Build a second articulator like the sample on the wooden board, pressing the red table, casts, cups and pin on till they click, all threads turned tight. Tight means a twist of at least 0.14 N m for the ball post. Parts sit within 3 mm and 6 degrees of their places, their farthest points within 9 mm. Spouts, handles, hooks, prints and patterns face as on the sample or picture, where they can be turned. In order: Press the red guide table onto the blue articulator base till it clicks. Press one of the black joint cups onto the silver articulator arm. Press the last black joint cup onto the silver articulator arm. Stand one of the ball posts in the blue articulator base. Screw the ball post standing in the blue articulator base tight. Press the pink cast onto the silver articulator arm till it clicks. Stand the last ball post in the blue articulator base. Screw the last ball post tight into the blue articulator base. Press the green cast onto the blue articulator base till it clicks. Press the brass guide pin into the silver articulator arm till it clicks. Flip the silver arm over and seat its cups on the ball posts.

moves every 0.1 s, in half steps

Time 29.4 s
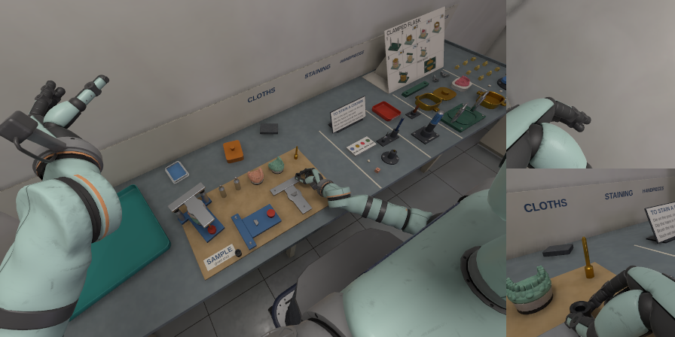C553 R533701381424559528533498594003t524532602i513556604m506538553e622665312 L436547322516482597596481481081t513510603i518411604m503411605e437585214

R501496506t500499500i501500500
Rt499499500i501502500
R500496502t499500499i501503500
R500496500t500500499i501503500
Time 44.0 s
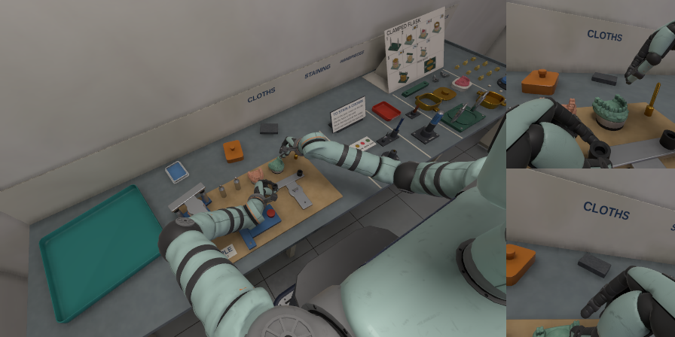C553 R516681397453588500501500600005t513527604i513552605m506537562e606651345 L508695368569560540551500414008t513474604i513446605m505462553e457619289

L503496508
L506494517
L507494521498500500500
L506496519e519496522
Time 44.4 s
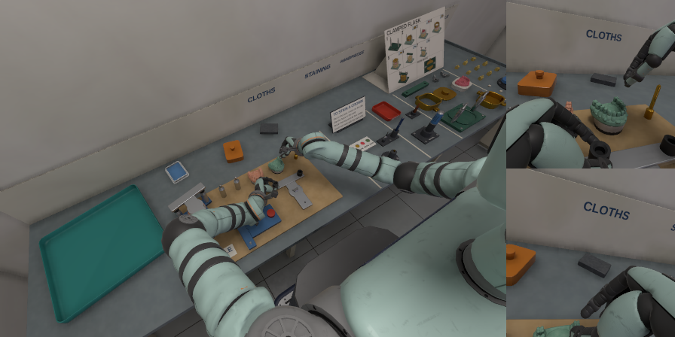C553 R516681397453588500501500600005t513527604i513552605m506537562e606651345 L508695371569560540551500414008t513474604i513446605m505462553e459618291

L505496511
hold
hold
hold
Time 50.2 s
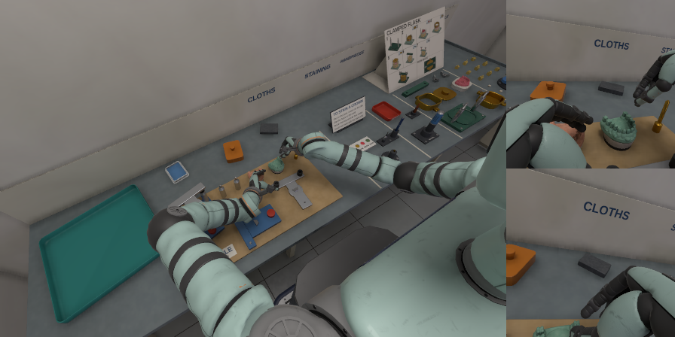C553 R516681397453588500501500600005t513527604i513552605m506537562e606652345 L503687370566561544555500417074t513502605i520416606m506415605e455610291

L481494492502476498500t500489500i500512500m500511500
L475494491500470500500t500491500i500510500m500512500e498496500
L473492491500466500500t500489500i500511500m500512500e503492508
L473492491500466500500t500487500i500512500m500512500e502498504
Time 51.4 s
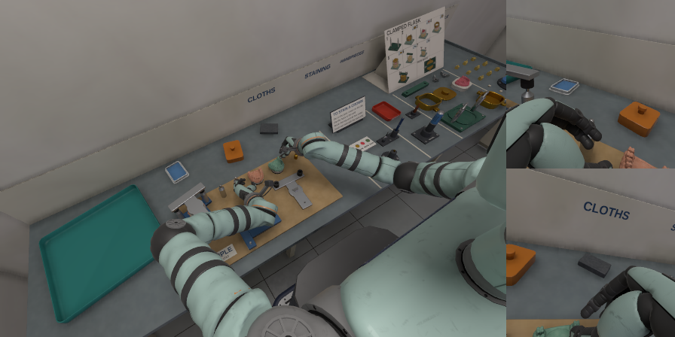C553 R516681397453588500501500600005t513527604i513552605m506537562e606652345 L483684367518560578598500478025t513479604i519441605m506441605e455617288

L473492493500466500500t500505501
L473494493502464500500
L475494495502464500500
L477494495500468500500
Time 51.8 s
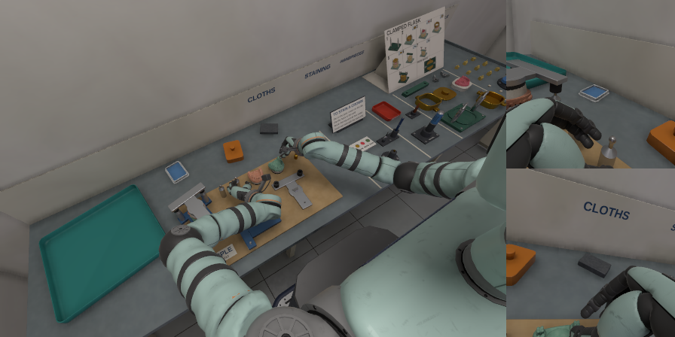C553 R516681397453588500501500600005t513527604i513552605m506537562e606652345 L477684366499559581600499502029t513482604i520440605m506440605e457622287

L479494494500472502500
L485494496500480502500
L491496495502488500500
L496496497
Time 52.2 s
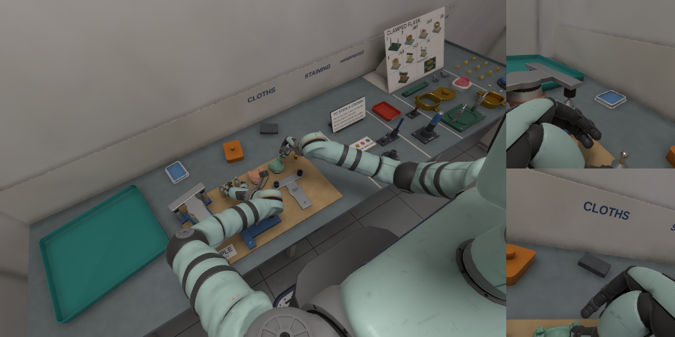C553 R516681397453588500501500600005t513527604i513552605m506537562e606652345 L473683365486559580598499518029t513482604i520440605m506440605e459625286

L500496498500498500500
hold
hold
L500504504
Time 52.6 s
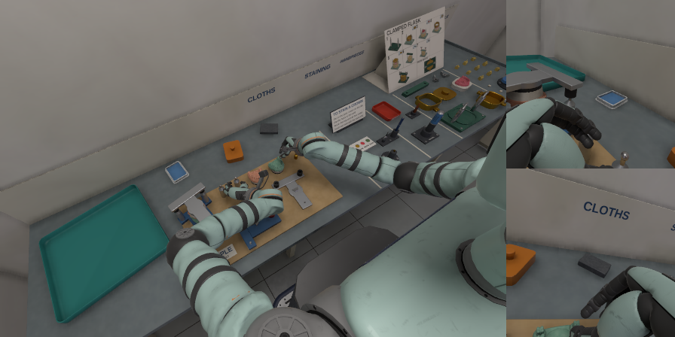C553 R516681397453588500501500600005t513527604i513552605m506537562e606652345 L473683365486559579598500518029t513482604i520440605m506440605e459626286

L499512512
L498518518
L496526521
L498528520
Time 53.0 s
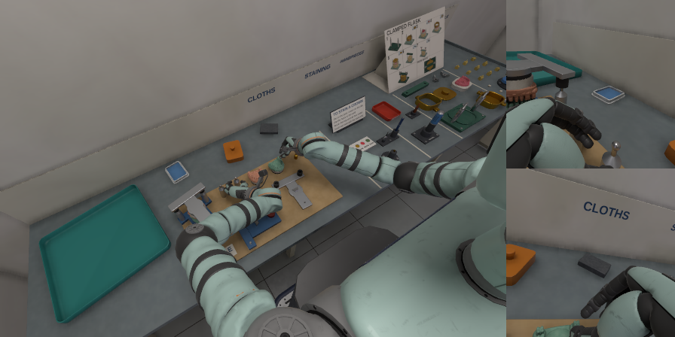C553 R516681397453588500501500600005t513527604i513552605m506537562e606652345 L472689370486559579598500518029t513482604i520440605m506440605e463627289

L498524518
L498520514
L499514510t500497500i500503500m500502500
L499508504t500494500i500505500m500504500
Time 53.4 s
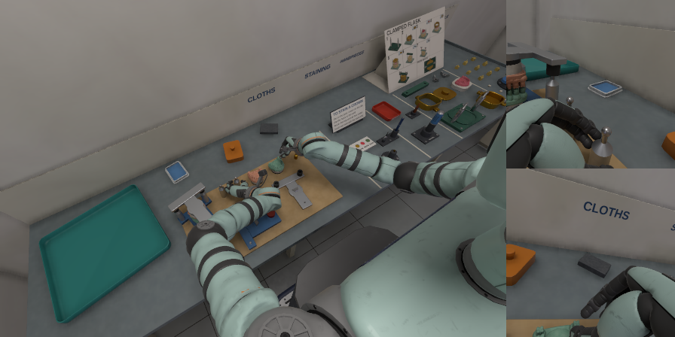C553 R516681397453588500501500600005t513527604i513552605m506537562e606652345 L472693373486559579598500518029t513481604i520441605m506440605e468629292

L498502500
L500500498t500495500i500505500m500504500
Lt500496500i500505500m500504500
Lt500501500i500501500m500504500
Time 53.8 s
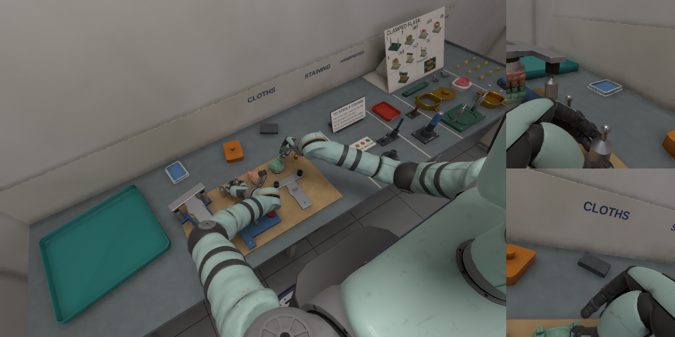C553 R516681397453588500501500600005t513527604i513552605m506537562e606652345 L472694373486559579598500518019t513477605i520446606m506445605e469629292

Lm500505500
Lt500494498i500504498m500501499
L500494500t501486496i499507498m500503498
L502484498t501480494i499509497m499504497
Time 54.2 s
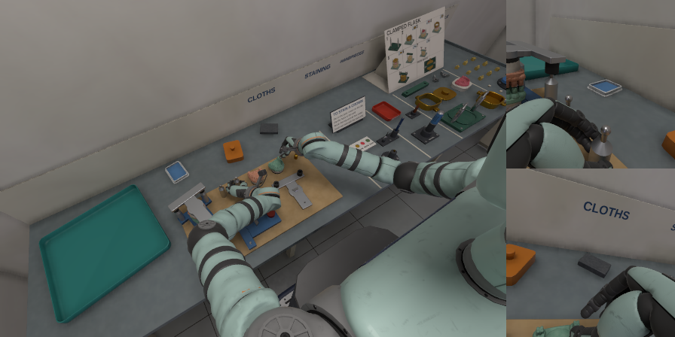C553 R516682397453588500501500600005t513527604i513552605m506537562e606652345 L472694373486559579598500518017t512476604i520447605m506446605e469629292

L501474494500502500500t502482495m499506498
L504474479500510500500t502484496
L507478461502520500500t503485495
L507484445502528500500m500507497
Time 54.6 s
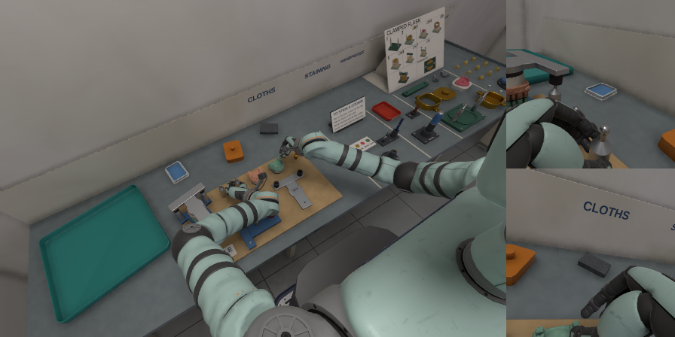C553 R516682397453588500501500600005t513527604i513552605m506537562e606652345 L473689368494559581600499508016t512475604i520447605m505446605e462626289

L508490435500532500500
L510494432500534500500
L512494432500536500500
L514494432500536500500
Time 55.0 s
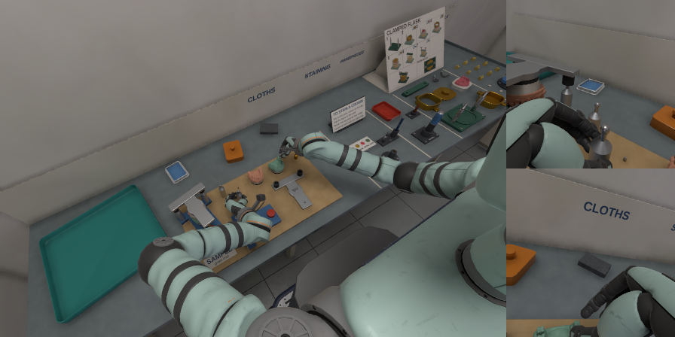C553 R516681397453588500501500600005t513527604i513552605m506537562e606652345 L476688353515559579598500482016t513475604i520447605m505446605e450619279

L512494432500536500500
L512494432500536500500
L512496432500536500500
L512496434500536500500
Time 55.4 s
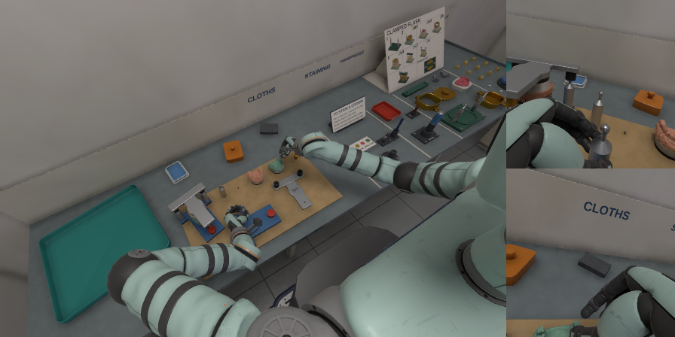C553 R516681397453588500501500600005t513527604i513552605m506537562e606652345 L479687338536559573590500456016t513475604i520447605m505446605e442612271

L512494434500536500500
L514494434500536500500
L514494434500536500500
L513494440500534498500
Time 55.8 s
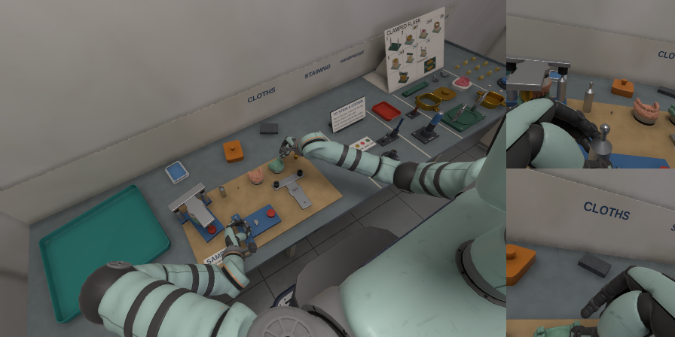C553 R516681397453588500501500600005t513527604i513552605m506537562e606652345 L483686323553559561575500434016t513475604i520447605m505446605e437606264

L510496446500530498500e486482467
L507496461500522500500e490492469
L505496475500514500500e493496477
L504498487
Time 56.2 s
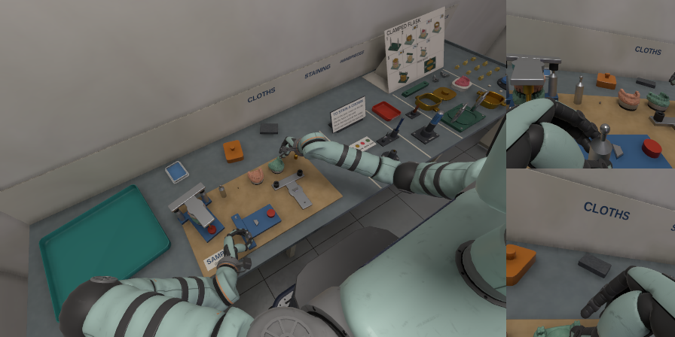C553 R516681397453588500501500600005t513527604i513552605m506537562e606652345 L484686316562559553565499424016t513475604i520447605m505446605e435603258

hold
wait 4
L502496500
hold
hold
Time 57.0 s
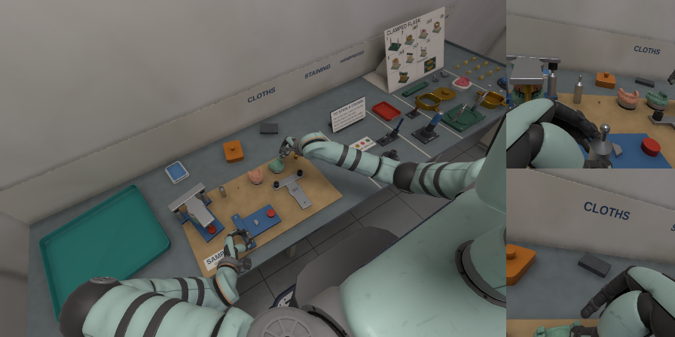C553 R516681397453588500501500600005t513527604i513552605m506537562e606652345 L484686316562559552565499424016t513475604i520447605m505446605e435603257

L504502500498500502500
L504506500497500504500t501486496m500505498
L504508498496500502500
L504508498
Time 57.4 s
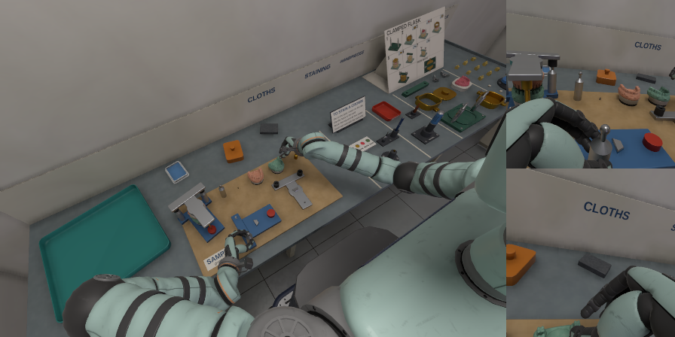C553 R516681397453588500501500600005t513527604i513552605m506537562e606652345 L485688316561561551565499424016t512475604i520447605m506446605e435604258

L502508500
L502508500t502490498i499506499m500504499
Lt501496499i500502499m500501499
L502496500t500501500i500499500m500499500
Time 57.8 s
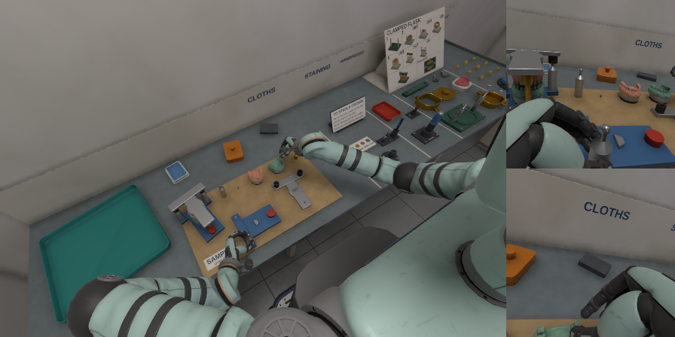C553 R516681397453588500501500600005t513527604i513552605m506537562e606652345 L485690316561561551565498424018t513476604i520446605m506446605e436605259

Li500499500m500498500
L504494500t500502500i500498500m500498500
L504494500496498502500t500502500i500497500m500497500
L502496500494494503500t500503500i500497500m500497500
L502496500490488503500m500498500
